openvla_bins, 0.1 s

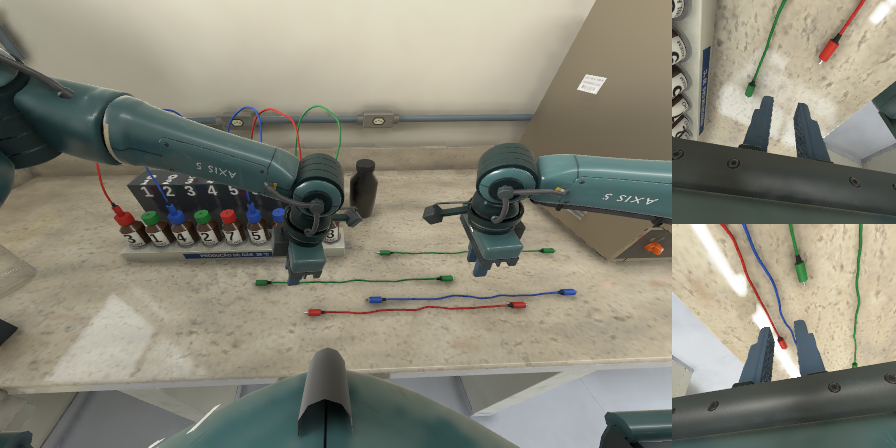R 273 77 434, 25 68 68, 7 -72 69, 23. L -82 90 420, -29 66 69, 24 75 -61, 23. Base. Camera 462, 0 -75 -66

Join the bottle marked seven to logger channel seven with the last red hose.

141 137 132 127 131 120 53 135 137 131 122 128 137 54 128 128 128
